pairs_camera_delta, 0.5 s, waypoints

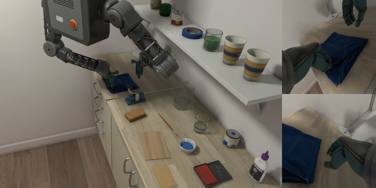R -19 -132 1753, -10 82 57, -15 -58 80, 27, tips 15 26 124, 21 68 125, 4 68 125, -13 68 122. L -192 -53 1695, 9 82 56, -3 56 -83, 0, tips 15 -42 122, 21 -56 125, 4 -55 124, -13 -52 121. Base. Camera 958, 6 -82 -57

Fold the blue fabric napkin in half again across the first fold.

R: position x=+0 y=+0 z=+0 grip=-1 thumb thumb_x=+0 thumb_y=-1 thumb_z=+0 index index_x=+0 index_y=+0 index_z=+1 middle middle_x=+0 middle_y=+0 middle_z=+0 ring ring_x=+0 ring_y=+0 ring_z=+0 | L: position x=+4 y=-5 z=-1 rotation rx=+0.2 ry=-1.5 rz=+0.8 thumb thumb_x=+1 thumb_y=-6 thumb_z=-2 index index_x=+0 index_y=+4 index_z=-1 middle middle_x=+0 middle_y=+0 middle_z=-1 ring ring_x=+0 ring_y=+0 ring_z=+0
